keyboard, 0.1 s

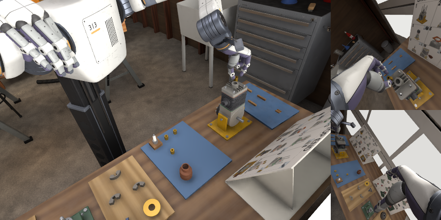R -240 173 362, 0 100 0, 91 0 -41, 96, tips 15 -12 123, 21 106 124, 4 106 125, -13 107 122, -28 104 102. L 213 441 654, 0 100 -1, -91 0 -42, 10, tips 15 -30 124, 16 -65 125, 7 -44 72, -10 -40 66, -21 -39 59. Base. Camera 668, -7 67 74, 99 10 0

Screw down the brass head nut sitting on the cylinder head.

L> w1 q1
